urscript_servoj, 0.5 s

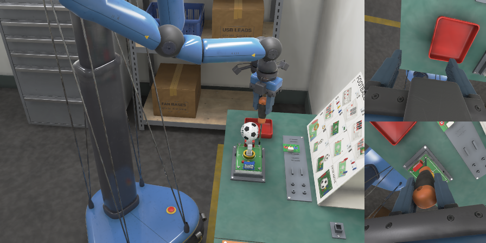R joints -50 49 39 0 -88 134, 476 250 211, -1 0 -100, 100 9 -1, 33. L joints 36 -5 103 0 -98 0, 342 409 114, 0 0 -100, 59 -81 0, 82. Torso joints 832. Base. Camera 1123 -775 1045, -57 56 -60, 72 70 -3
servoj([-0.8650, 0.8506, 0.6800, 0.0023, -1.5372, 2.3465]) # right
rq_move(165) # right
servoj([0.6323, -0.0878, 1.7938, -0.0033, -1.7037, -0.0010]) # left
rq_move(31) # left
set_torso([0.832])
set_base([0.000, 0.000, 0.0000])

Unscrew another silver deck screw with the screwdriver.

servoj([-0.8618, 0.8556, 0.6337, 0.0019, -1.4909, 1.3641]) # right
rq_move(255) # right
servoj([0.6316, -0.0834, 1.7870, -0.0035, -1.7032, -0.0003]) # left
set_base([0.000, 0.000, -0.0002])
